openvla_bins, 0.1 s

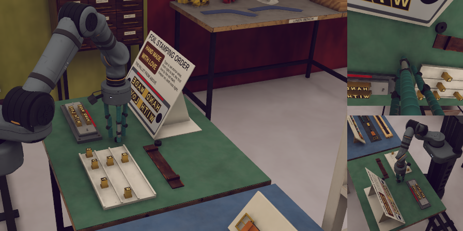R -197 68 1657, -3 89 46, 97 14 -21, 37. Base. Camera 853, 2 -88 -47

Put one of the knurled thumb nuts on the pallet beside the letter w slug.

128 130 129 128 128 128 64 128 128 128
